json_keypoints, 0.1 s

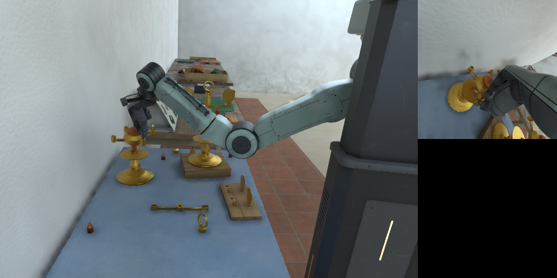R 225 710 225, 16 -11 -98, 73 69 4, 1, tips 19 41 149, 22 68 151, 8 54 76, -13 51 68. Base. Camera -787 351 602, 93 10 -35, 13 -99 5
{"arm": {"points": [205.9, 723.0, 343.2, 217.3, 702.5, 225.1, 232.2, 716.6, 225.9], "thumb": [19.1, 41.3, 149.0], "index": [21.6, 67.7, 150.7], "middle": [8.4, 54.1, 76.1], "ring": [-13.4, 51.3, 68.1]}, "base": [0.0, 0.0, 0.000]}

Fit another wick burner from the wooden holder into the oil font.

{"arm": {"points": [206.4, 721.9, 338.3, 218.1, 702.8, 220.0, 232.6, 716.5, 220.9], "thumb": [20.7, 49.1, 146.9], "index": [22.7, 60.5, 148.4], "middle": [8.4, 53.6, 77.3], "ring": [-13.4, 50.9, 68.6]}, "base": [-0.1, 0.0, 0.000]}
